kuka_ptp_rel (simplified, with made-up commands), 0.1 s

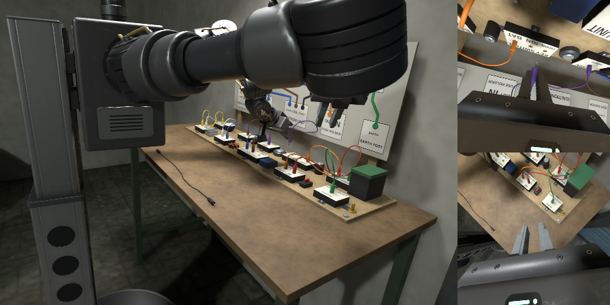R joints 115 71 -89 119 -74 24 87, 467 -344 278, 26 46 -85, 87 -49 0, 20. L joints 106 -12 -127 89 -69 -34 26, 649 9 126, 79 11 -60, -17 98 -5, 11. Torso joints 738. Base. Camera -32 -836 415, 43 84 -33, 90 -43 6

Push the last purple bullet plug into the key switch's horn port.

R: PTP_REL {A1 0.02, A2 0.12, A3 0.02, A4 0.08, A5 -0.01, A6 0.03, A7 -0.03}
L: PTP_REL {A1 -2.38, A2 1.52, A3 0.37, A4 -1.64, A5 1.31, A6 -4.13, A7 -4.01}
L: GRIP(0.0)
